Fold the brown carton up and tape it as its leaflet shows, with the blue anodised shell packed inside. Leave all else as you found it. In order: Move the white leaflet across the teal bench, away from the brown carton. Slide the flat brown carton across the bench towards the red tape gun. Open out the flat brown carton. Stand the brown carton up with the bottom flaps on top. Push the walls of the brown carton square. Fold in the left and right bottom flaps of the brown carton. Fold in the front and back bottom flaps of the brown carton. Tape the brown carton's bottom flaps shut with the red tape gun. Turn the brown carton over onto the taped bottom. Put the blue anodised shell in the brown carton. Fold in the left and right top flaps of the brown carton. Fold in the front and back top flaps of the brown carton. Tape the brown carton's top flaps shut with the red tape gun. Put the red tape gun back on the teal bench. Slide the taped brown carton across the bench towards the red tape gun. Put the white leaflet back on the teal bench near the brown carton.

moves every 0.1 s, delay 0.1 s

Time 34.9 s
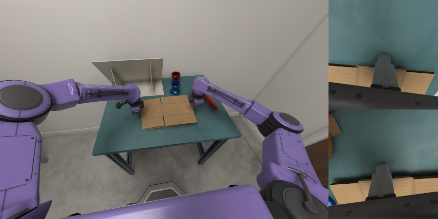C550 R549640373506599515513514402000e602587303 L458643361498599514486486598000e418547293 E492550

R478465496 L506501500e494504500
R473460496 L504501499e493503499
R466458495 L504501499e493503499
R459461494 L504501499
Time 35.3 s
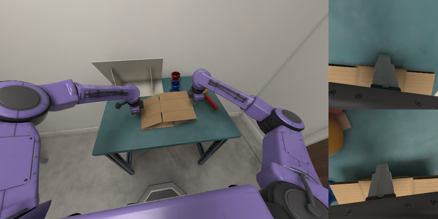C550 R545627372505599515513514402000e600581305 L458643360499599514486486598000e416547293 E492550

R454467493499499503500 L504500500
R455474493
R468484496
R485493498
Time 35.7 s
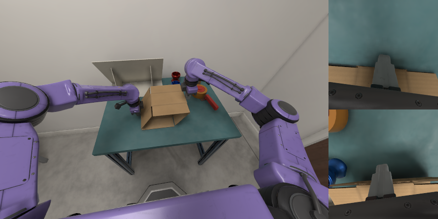C550 R533616370503599515514514402000e594577309 L458643360501599514486486598000e416547293 E492550

R505503500
R519510502
R531519504e518514490 L502500500
R536527505 L500500500
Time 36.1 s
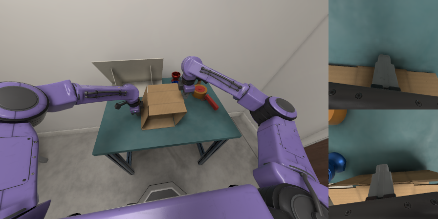C550 R531616370503599514514514402000e594576309 L459643360501599514486486598000e416547292 E492550

R536534505
R533536505 L499501500
R527533504 L496501500
R522526503 L494501499
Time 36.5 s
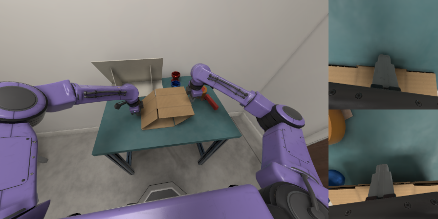C550 R544627372502599514514514402000e602582304 L458643360502599514486486598000e415547292 E492550

R514516502 L493501499
hold
hold
hold
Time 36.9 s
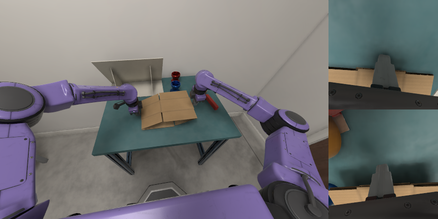C550 R549633372502599514514514402000e603584302 L457643360502599514486486598000e414547292 E492550

hold
R507489501500500500540e503498498 L497480498
R513478502500500500540e505494497 L497461495501499500540
R516468502500500500538e506492496 L506451485508498498540
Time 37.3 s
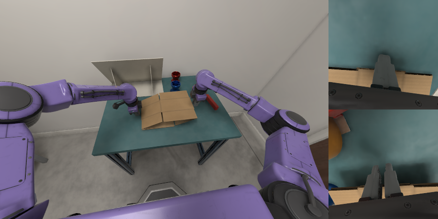C550 R551630372502599514514514402040e605583301 L456638359502599515486486598012e413544289 E492550

R515465501 L518459472515496495540
R512464501 L529472462521495493520e501449463
R510464501 L533481458523495492500e519447461
R507467501 L533487459522496493500e539448463
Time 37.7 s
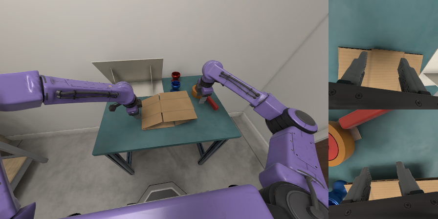C550 R555619373502599514514514402050e606580301 L462627350506594533480469593060e411532281 E492550

R506470501 L530490463520496493500e553453464
R506472501 L528496466518496494500e539472478
R506472501 L531505473518496494500e513498502
R505471502 L537511481521496492500
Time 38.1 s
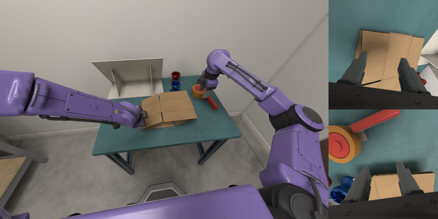C550 R557609374502599514514514402050e605576301 L472624338510583555473449582060e425516269 E492550

R505470502 L543518492523495491500
R506468502 L547523499525495490500
R507474501 L540521501519497492500
R504484500 L525512500512499495500
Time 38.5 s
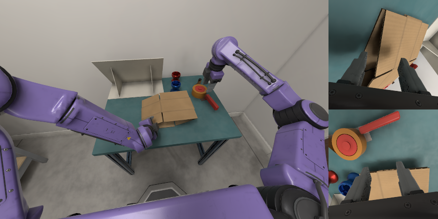C550 R560598374502599514514514402050e605571301 L487631334513564575463433564060e430525281 E492550

hold
R498498499
hold
hold
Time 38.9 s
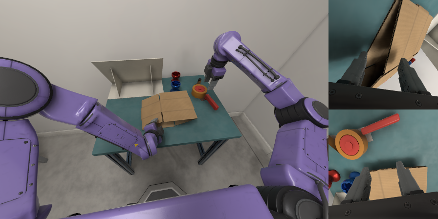C550 R560595374502599514514514402050e605569302 L491632334515559580461430559060e435531287 E492550

L499500509
L496500520
L494500531
L493500534
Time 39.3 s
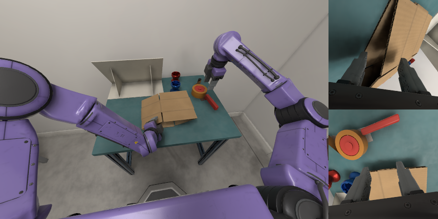C550 R560595374502599514514514402050e605569302 L490632338515559580461430559060e434532287 E492550

L495500527
L497499515500501500470
L495491504
L491479500
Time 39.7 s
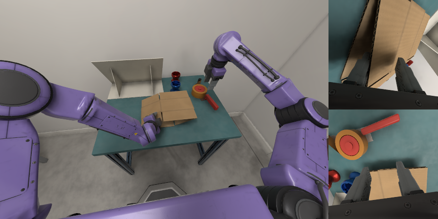C550 R560595374502599514514514402050e605569301 L489632346515559579461430560035e432533288 E492550

L491478499
L494485499
R500500500
L500499500500500500470
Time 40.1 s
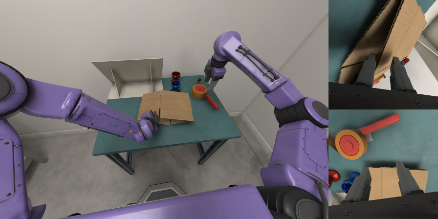C550 R560595374502599514514514402050e605569302 L486626346516559579461430560030e428528284 E492550

hold
hold
hold
hold
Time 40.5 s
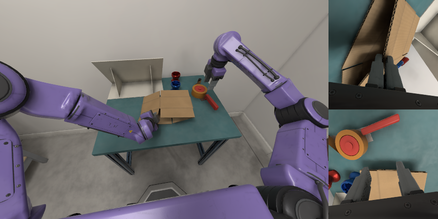C550 R560595374502599514514514402050e605569302 L486626346516558580462429559008e428528284 E492550

hold
L500487500
R499498498 L499471502
R494491488499498500500 L499453505
R489483475499497500500 L499444507498500500500
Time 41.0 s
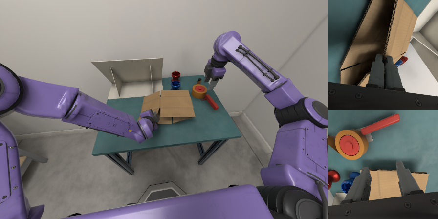C550 R560595373502599514514514402050e605568301 L486620347515558580461429559006e427523278 E492550

R484478467498495500500 L500439506495500500500
R483476464497495500500 L500439503491500500500e502466451
R483476464497495500500 L502448501486500499500e497477462
R483476464497496500500 L503458501482500499500e487491481
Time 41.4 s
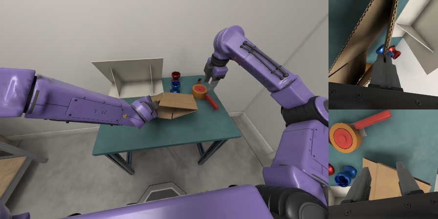C550 R556589365502599513519512402050e607564299 L485602348514562577462431562003e428514267 E492550

R482476464497495500500 L504465502478500499500e474507503
R482476464496495500500 L504468501473500499500
R482476464496495500500 L503470500469501499500
R483476464496495500500e498482495 L503473498466501499500
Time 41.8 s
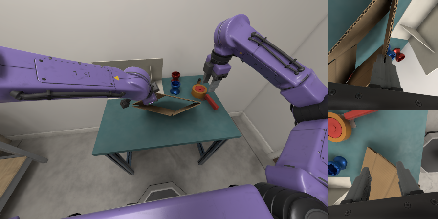C550 R549579350501600509525509404050e608557296 L487587349514581557461452578003e419515266 E492550

R483475464497495500500e498482495 L504478497466501499500
R483476464497495500500e497482495 L505484497466501500500
R481476464497495500500 L504495498466501500500
R478479466496495500500 L503504498466501500500
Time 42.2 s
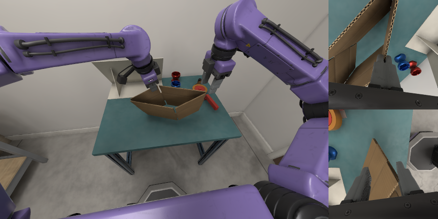C550 R544572340501600507530506405050e607552295 L488580348515596525461483590003e421521274 E492550

R470485473496495500500 L503510498467500500500
R463494482496495500500 L503512498469500500500
R458503492496494500500e473494519 L503514499473500500500
R459509499497495501500 L502514499478500500500
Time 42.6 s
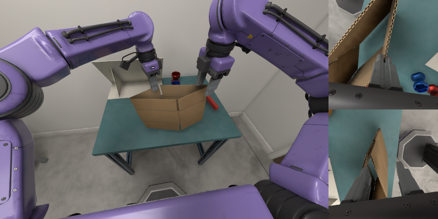C550 R534566330501600503535503407050e603545295 L489581347515598485462519590003e433531287 E492550

R471508502498496501500 L501511500486500500500
R485504501
hold
hold
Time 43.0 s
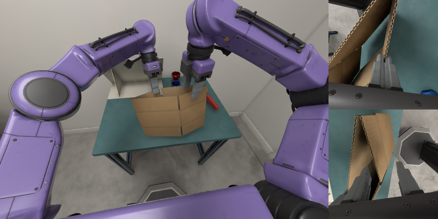C550 R523569330500600500540500409050e595545300 L490586347515593466462537585003e442541292 E492550

hold
B501500500
L500500500500500499500 B510500498
B525500494
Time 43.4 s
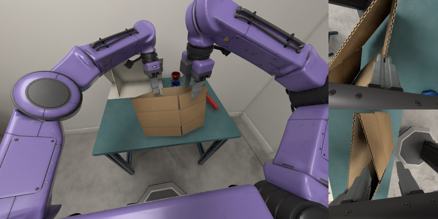C550 R523569330500600500540500409050e595545301 L490585347515593466462537585003e441541293 E492550

B539500492
B545500493
B542500494
B529500495
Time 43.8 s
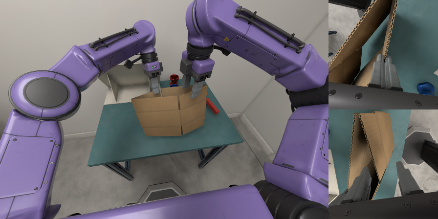C550 R523569330500600500540500409050e595545301 L490585347515593466462537585003e441541292 E492550

hold
hold
R500497492
hold
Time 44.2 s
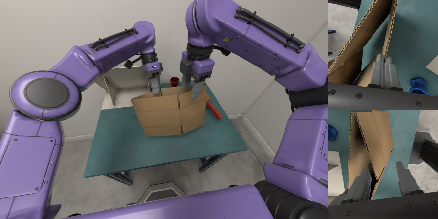C550 R523569330500600500540500409050e595545301 L490585347515593466462537585003e441541293 E492550

hold
hold
hold
hold
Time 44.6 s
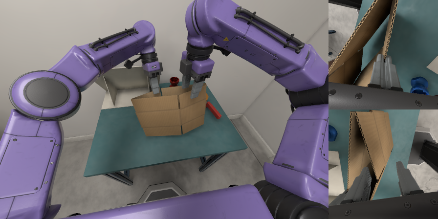C550 R523569330500600500540500408050e595545300 L490586347515593466462537585003e441541292 E492550

hold
hold
hold
hold
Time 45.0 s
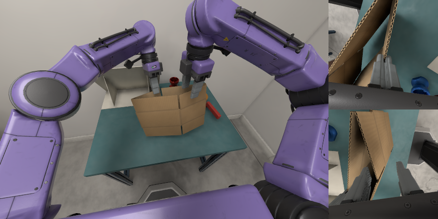C550 R523569330500600500540500409050e595545301 L490585347515593466462537585003e441541293 E492550

R493500509488499489500e469475503
R487501518477498480500e439458504
R489512516479498481500e445464504
R496526506489499490500e479487501
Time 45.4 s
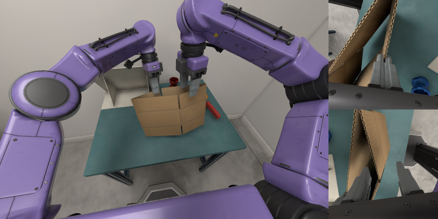C550 R520569334514598484540479411050e580535302 L490585347515593466462537585003e440541293 E492550

R507540494e510508501
R513543489e520518504
R510532492
R502516496500500500460
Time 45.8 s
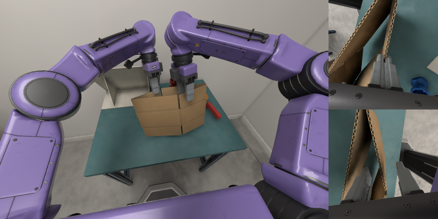C550 R522580333519596479540473412050e583537303 L490585347515593466462537585003e441541293 E492550

R498504499500500500460
R498500499500500500460
hold
hold
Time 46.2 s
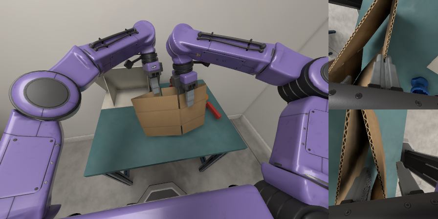C550 R523584331519596479540473412050e586540303 L490586347515593466462537585003e441541293 E492550

R500500500500500500460
R500500500500500500482
hold
hold
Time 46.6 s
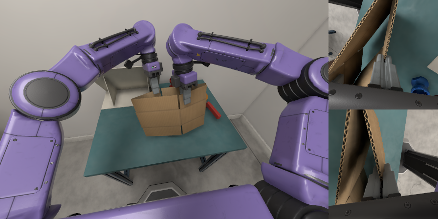C550 R522584331519596479540473412007e586540303 L490586347515593466462537585003e441541292 E492550

hold
R500500500 L500500500500500500521
hold
hold
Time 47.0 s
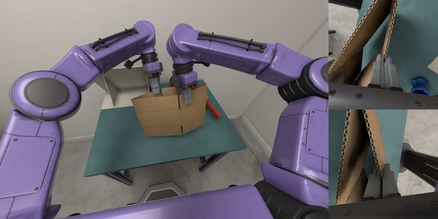C550 R522584331518596479540473412007e586540303 L490586347515593466462537585003e441541293 E492550

hold
L500503498501500499500
L499509495502499498500
L498515492503498496500
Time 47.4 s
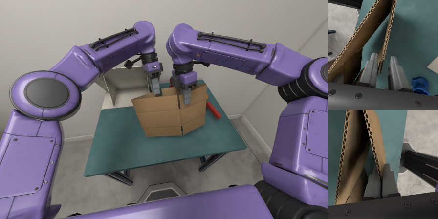C550 R522585331519596479540473412007e586540303 L490586347515593466462537585024e441541293 E492550

L498518491504498495500
L498515492503498495500
hold
L500503498
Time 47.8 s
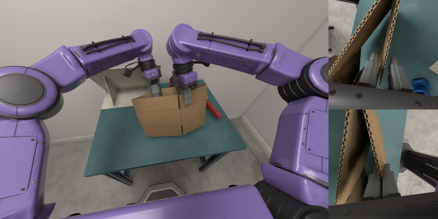C550 R523585332519596479540473412007e586540303 L490591344521593470462536585024e432537291 E492550

hold
hold
hold
L499500500500500500477
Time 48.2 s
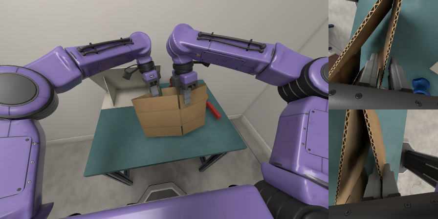C550 R522585331519596479540473412007e586540303 L489592344522593471462536585024e431537290 E492550

hold
hold
hold
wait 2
R503496493499493502500 L501496502500493503500
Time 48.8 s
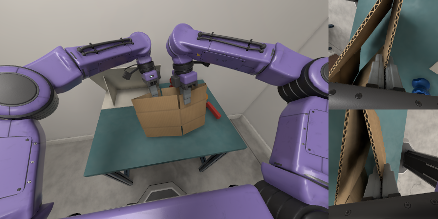C550 R522585332518596479540473412007e586540303 L489592344522593471462536585007e431537290 E492550

R507493487497486505500 L502493505500485506500
R511492479497477508500 L504492508501477509500
R514494476498473510500 L504493508501473511500
R515497474500470510500 L504495509502469512500
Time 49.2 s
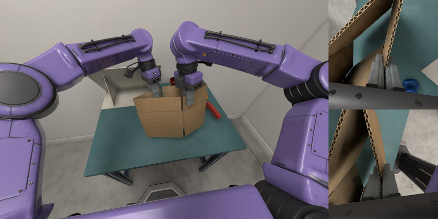C550 R525582326515597481561475424007e592542301 L490590346519595475440531574007e435534289 E492550

R516499474500468510500e531521491 L503496508503468512500
R516501474501467509500e529523491 L503497508504467511500
R516504475501467508500 L503498506504467511500
R516506476502467508500 L503498505505467511500
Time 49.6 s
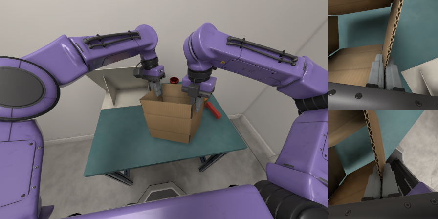C550 R531582317510599488587486453007e602549298 L491589349514598485413519546007e440530285 E492550

R515507476502467507500 L502498504505467511500
R515507478503467506500 L502497503506467510500
R514508479503468505500 L502497502506468510500e517489488
R512508482503470503500 L502497500505470509500
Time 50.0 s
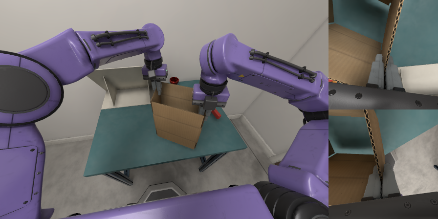C550 R536585310506600494599493486007e609555294 L492588350506600494401507514007e445526282 E492550

R511508485503473502500 L503497500505473507500
R509506489502478501500e510514493 L502498499504478506500
R506505492502484501500 L502498499503483504500
R503503494501490501500 L501499499502490503500
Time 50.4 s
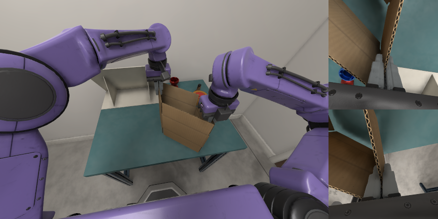C550 R539587305504600501599496517007e614560290 L493588350499600499401499483007e450524279 E492550

hold
R500500499
R499500499499502500500 L501500501501502500500
R496502495499514500500 L509501502501514500500
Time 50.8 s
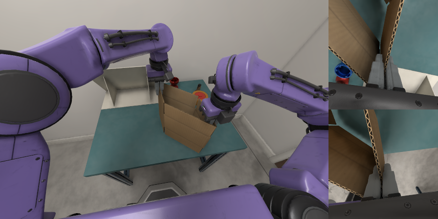C550 R540588304503600502597497522007e616563289 L493587349497600500403497478007e452523278 E492550

R493505491499529501500 L518503503501529500500
R490507488500540501500 L525505503501540499500
R489508489500544502500 L526507502500543498500
R488509491500544502500e498494501 L525507500500544498500
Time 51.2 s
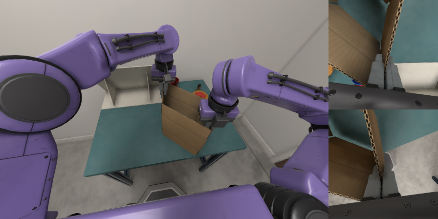C550 R538590301503600501599497488007e615560289 L499589350498600501401498512007e453526280 E492550

R489509494500542502500e498497502 L523508498499542499500
R490508496500537502500 L520508497499537499500
R493507498500530501500 L517507497499530499500
R496506499500520501500 L511506497500520500500
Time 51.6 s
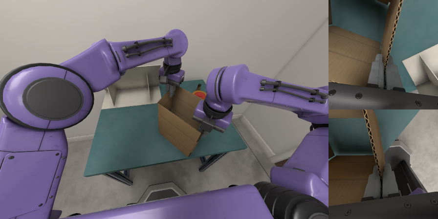C550 R534593299501600500582500443007e614559289 L507592350500600501418499557007e455531283 E492550

R498504500500511500500 L505504498500511500500
R499502500
R499501500500501500537
hold
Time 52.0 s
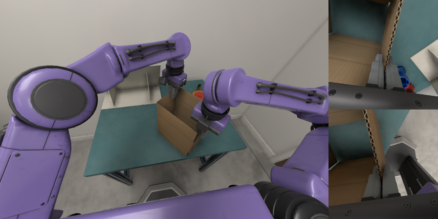C550 R533594299500600500573500432007e614558290 L509593349500600500427500568007e456532284 E492550

hold
hold
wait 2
R505495512500501500516
R510490524
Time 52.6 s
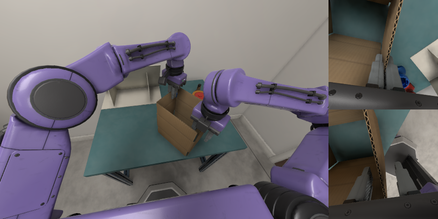C550 R533595299500600500573500432044e614558290 L509593349500600500427500568007e456532284 E492550

R513486533
R512487534
R505491527
R496496519
